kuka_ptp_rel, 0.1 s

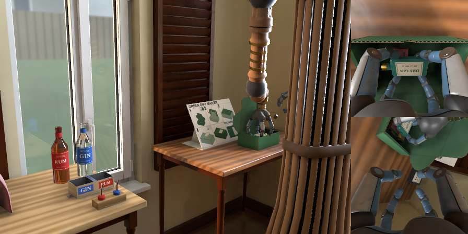R joints -5 -2 37 100 46 -94 -37, 569 -321 227, 40 58 -71, 87 1 50, 62, tips 0 -40 179, 40 0 179, 0 41 179, -41 0 179. L joints -28 11 -13 74 3 -85 16, 499 -92 62, -1 1 -100, -91 42 1, 82, tips 0 51 178, 50 1 178, -1 -50 178, -50 0 178. Torso joints 677. Base. Camera -1234 1175 623, 91 -36 -21, -36 -93 1

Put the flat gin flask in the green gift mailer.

R: GRIP(40.7)
R: SET_thumb({thumb_x 0.0, thumb_y 3.5, thumb_z 0.0})
R: SET_index({index_x -3.5, index_y 0.0, index_z 0.1})
R: SET_middle({middle_x 0.0, middle_y -3.7, middle_z 0.1})
R: SET_ring({ring_x 3.7, ring_y 0.0, ring_z 0.1})
L: PTP_REL {A1 -0.06, A2 0.22, A3 -0.03, A4 -1.18, A5 0.06, A6 0.97, A7 0.02}
L: GRIP(66.9)
